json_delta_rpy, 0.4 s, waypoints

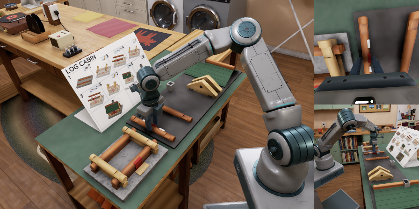R 489 -228 47, 0 0 -100, -63 -77 0, 33. Camera 457 456 721, 1 -77 -64, -100 4 -6

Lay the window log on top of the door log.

{"arm": {"position": {"x": 0.0, "y": -0.3, "z": -19.8}, "rotation": {"roll": -0.1, "pitch": -0.1, "yaw": 0.0}}}
